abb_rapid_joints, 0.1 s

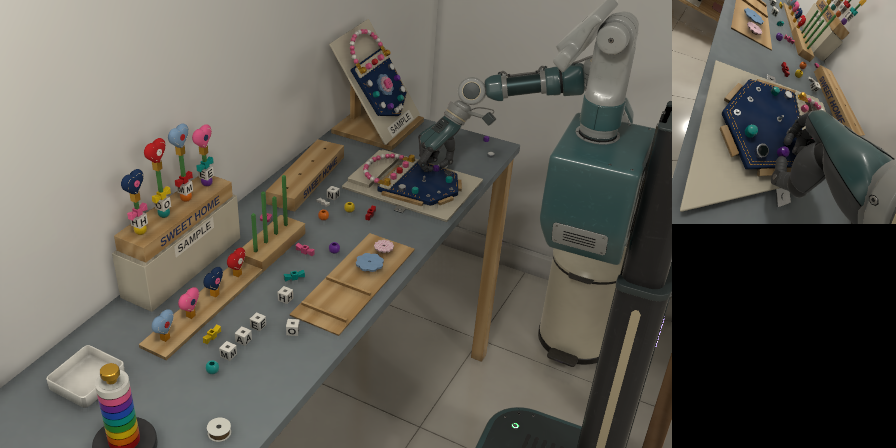R joints 58 80 -71 100 110 -50 -50, 478 -322 23, 1 0 -100, 56 83 0, 10, tips 18 29 106, 18 65 108, 7 43 72, -10 41 62, -22 40 56. Torso joints 621. Base. Camera -147 1460 1155, 38 -73 -57, -89 -46 0
MoveAbsJ [57.6,80.5,-70.7,99.9,110.0,-50.3,-49.5], vmax, fine, tool0;
g_MoveTo 10.4;
Set_thumb [17.8,28.8,106.2];
Set_index [17.9,65.3,108.2];
Set_middle [6.6,43.0,71.8];
Set_ring [-9.8,40.9,62.2];
Set_little [-21.8,39.9,56.1];
Set_torso [620.9];
Set_base [0.0,0.0,0.0];

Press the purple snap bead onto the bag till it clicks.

MoveAbsJ [57.9,80.6,-70.4,100.0,110.0,-50.8,-49.2], vmax, fine, tool0;
g_MoveTo 5.7;
Set_thumb [17.8,33.8,106.2];
Set_index [17.9,60.3,107.2];
Set_middle [6.6,44.0,74.8];
Set_ring [-9.8,39.9,66.2];
Set_little [-20.8,38.9,60.1];
Set_base [0.1,0.1,0.0];
